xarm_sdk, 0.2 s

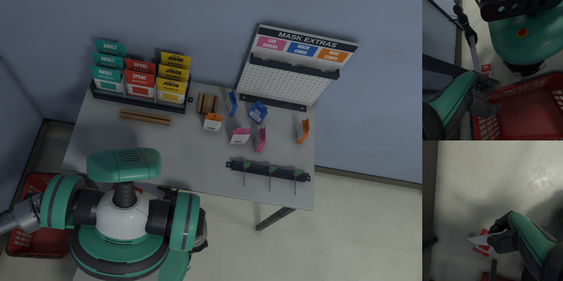R 436 -56 188, 38 81 -45, -5 -47 -88, 0, tips 15 41 123, 21 55 124, 4 55 124, -13 54 122, -27 54 109. L 214 370 358, -7 25 -97, -31 91 26, 31, tips 15 -24 125, 21 -70 125, 4 -69 125, -12 -69 121, -28 -72 110. Base. Camera -65 -170 2043, 41 -7 -91, 12 -98 13
right.set_servo_cartesian([435.6, -55.7, 188.1, -116.9, -8.0, -21.2])
right.set_gripper_position(0)
right.move_thumb(15.3, 41.2, 123.2)
right.move_index(21.3, 54.8, 124.2)
right.move_middle(3.5, 55.0, 124.5)
right.move_ring(-12.9, 53.7, 121.6)
right.move_little(-27.0, 53.8, 108.7)
left.set_servo_cartesian([213.7, 369.9, 358.1, 164.9, 0.8, -161.5])
left.set_gripper_position(270)
left.move_thumb(14.7, -24.0, 124.8)
left.move_index(21.1, -69.6, 125.4)
left.move_middle(4.1, -69.5, 125.4)
left.move_ring(-12.0, -69.5, 121.1)
left.move_little(-27.6, -71.7, 109.6)
base.move(0.0, 0.0, 0.0)

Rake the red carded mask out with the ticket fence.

right.set_servo_cartesian([421.5, -54.4, 187.7, -116.8, -8.0, -21.2])
right.set_gripper_position(3)
right.move_thumb(18.6, 68.1, 109.2)
right.move_index(20.0, 38.3, 116.7)
right.move_middle(4.1, 50.5, 122.1)
right.move_ring(-12.6, 51.4, 120.6)
right.move_little(-27.1, 53.8, 108.6)
left.set_servo_cartesian([213.8, 369.9, 358.2, 164.9, 0.9, -161.5])
left.set_gripper_position(273)
left.move_thumb(14.6, -24.1, 124.8)
left.move_index(21.1, -69.5, 124.9)
left.move_middle(4.1, -69.6, 124.9)
left.move_little(-27.7, -71.8, 109.6)
